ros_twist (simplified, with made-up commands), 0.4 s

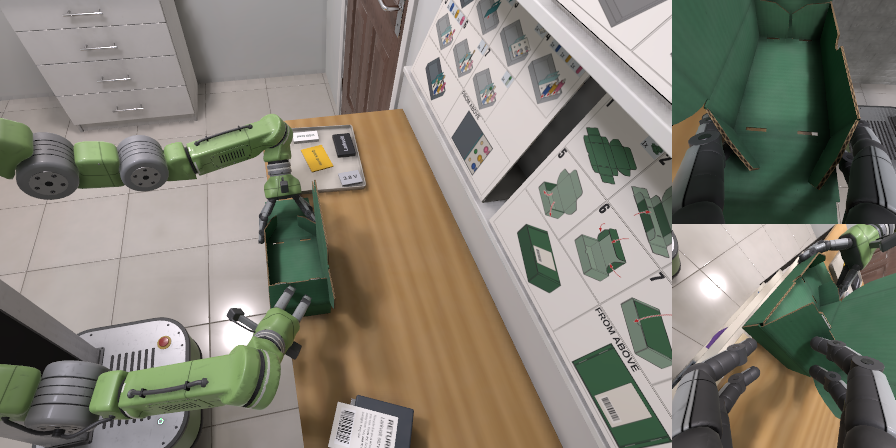R 583 -109 96, 26 65 -71, 59 47 66, 59, tips 19 -38 147, 18 37 147, -18 38 146, -18 -38 146. L 616 141 25, 2 -71 -70, -100 -2 0, 126, tips 20 73 148, 18 -80 146, -18 -67 146, -18 62 145. Base. Camera 585 -443 862, 15 57 -81, 98 -20 4

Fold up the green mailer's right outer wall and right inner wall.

right_twist: {linear: {x: 0.044, y: 0.079, z: -0.042}, angular: {x: -0.16, y: -0.79, z: 1.02}}
right_gripper: {position: 0.060}
right_thumb: {thumb_x: 0.000, thumb_y: 0.000, thumb_z: 0.000}
right_index: {index_x: 0.000, index_y: 0.002, index_z: -0.003}
right_middle: {middle_x: 0.000, middle_y: 0.000, middle_z: 0.000}
right_ring: {ring_x: 0.000, ring_y: 0.000, ring_z: 0.000}
left_twist: {linear: {x: 0.000, y: 0.000, z: 0.000}, angular: {x: 0.00, y: 0.00, z: 0.00}}
left_gripper: {position: 0.122}
left_thumb: {thumb_x: 0.000, thumb_y: 0.000, thumb_z: 0.000}
left_index: {index_x: 0.000, index_y: 0.000, index_z: 0.000}
left_middle: {middle_x: 0.000, middle_y: 0.000, middle_z: 0.000}
left_ring: {ring_x: 0.000, ring_y: 0.000, ring_z: 0.000}
cmd_vel: {linear: {x: 0.000, y: 0.000}, angular: {z: 0.000}}
